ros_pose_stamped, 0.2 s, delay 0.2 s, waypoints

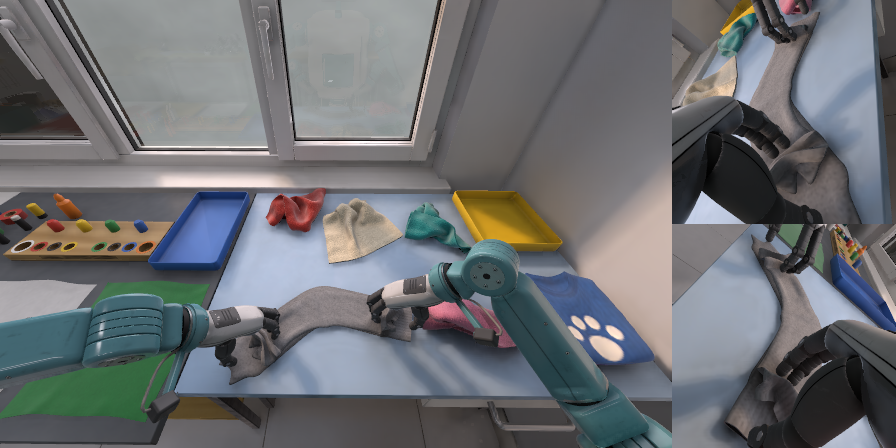R 448 -121 737, -1 0 -100, 26 97 0, 56, tips 15 11 125, 21 82 125, 4 82 126. L 398 157 737, 0 0 -100, -63 78 0, 67, tips 15 -6 124, 21 -87 125, 4 -88 125. Base. Head 0 43. Camera 217 0 1219, 73 0 -68, 0 -100 0
right_pose: {position: {x: 0.4481, y: -0.1209, z: 0.7367}, orientation: {x: -0.132, y: -0.991, z: 0.000, w: 0.003}}
right_gripper: {position: 0.0562}
right_thumb: {thumb_x: 0.0154, thumb_y: 0.0109, thumb_z: 0.1245}
right_index: {index_x: 0.0212, index_y: 0.0820, index_z: 0.1253}
right_middle: {middle_x: 0.0043, middle_y: 0.0821, middle_z: 0.1255}
left_pose: {position: {x: 0.3981, y: 0.1570, z: 0.7365}, orientation: {x: -0.334, y: 0.943, z: -0.001, w: 0.001}}
left_gripper: {position: 0.0668}
left_thumb: {thumb_x: 0.0149, thumb_y: -0.0057, thumb_z: 0.1245}
left_index: {index_x: 0.0211, index_y: -0.0874, index_z: 0.1253}
left_middle: {middle_x: 0.0037, middle_y: -0.0875, middle_z: 0.1250}
base: {forward: 0.0000, left: 0.0000, turn_left: 0.000}
head: {pan: 0.001, tilt: 0.749}

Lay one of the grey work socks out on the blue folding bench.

right_pose: {position: {x: 0.4481, y: -0.1209, z: 0.7567}, orientation: {x: -0.132, y: -0.991, z: 0.001, w: 0.003}}
right_gripper: {position: 0.0565}
right_thumb: {thumb_x: 0.0156, thumb_y: 0.0106, thumb_z: 0.1243}
right_index: {index_x: 0.0212, index_y: 0.0820, index_z: 0.1254}
right_middle: {middle_x: 0.0042, middle_y: 0.0828, middle_z: 0.1247}
left_pose: {position: {x: 0.3960, y: 0.1590, z: 0.7425}, orientation: {x: -0.330, y: 0.944, z: -0.001, w: 0.001}}
left_thumb: {thumb_x: 0.0147, thumb_y: -0.0056, thumb_z: 0.1244}
left_index: {index_x: 0.0212, index_y: -0.0877, index_z: 0.1253}
left_middle: {middle_x: 0.0037, middle_y: -0.0876, middle_z: 0.1249}
base: {forward: -0.0005, left: 0.0002, turn_left: 0.000}
head: {pan: -0.009, tilt: 0.750}
